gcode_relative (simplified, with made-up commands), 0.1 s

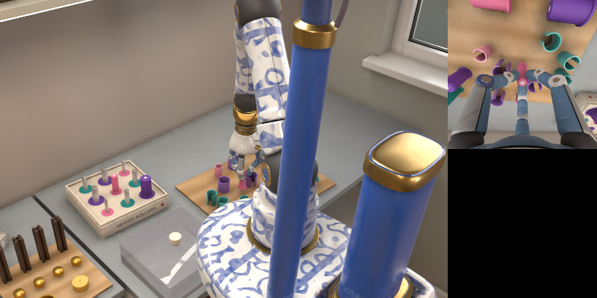R 370 -205 862, 0 0 -100, 48 88 0, 14, tips 0 -15 146, 13 7 146, -13 8 146. Base. Camera -419 674 1750, 58 -59 -56, -70 -71 2

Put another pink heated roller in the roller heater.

G91 G1 X11.6 Y9.9 Z14.6 A0.0 B0.0 C0.0 S0.1
M100 (thumb) 0.0 1.6 -0.2
M100 (index) -0.2 -0.1 -1.2
M100 (middle) 0.8 -1.6 -1.1
